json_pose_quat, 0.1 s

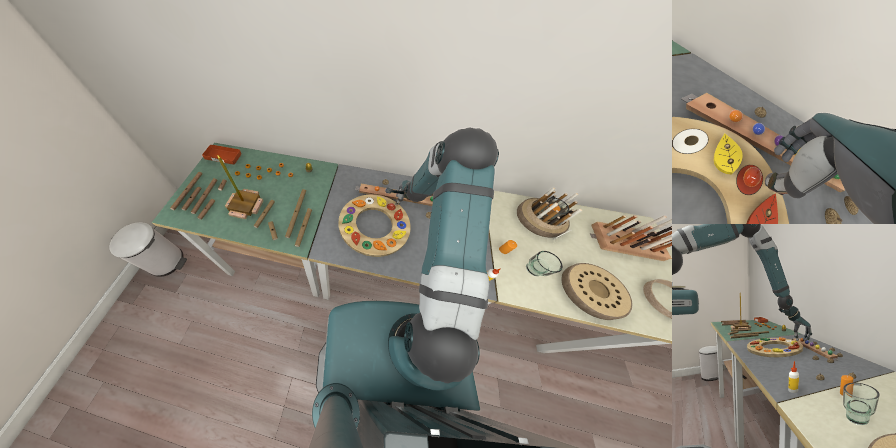R 663 -51 64, 5 14 -99, 95 -31 1, 28, tips 15 25 124, 24 68 126, 7 68 125. Base. Camera 8 178 873, 53 4 -85, 7 -100 0
{"arm": {"position": [0.663, -0.051, 0.064], "rotation": [0.041, -0.806, -0.587, -0.061], "gripper": 0.028, "thumb": [0.015, 0.025, 0.124], "index": [0.024, 0.068, 0.126], "middle": [0.007, 0.068, 0.125]}, "base": [0.000, 0.000, 0.000]}

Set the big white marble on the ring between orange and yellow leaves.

{"arm": {"position": [0.683, -0.094, 0.071], "rotation": [0.024, -0.805, -0.592, -0.039], "gripper": 0.034, "thumb": [0.015, 0.020, 0.124], "index": [0.024, 0.073, 0.126], "middle": [0.007, 0.073, 0.125]}}
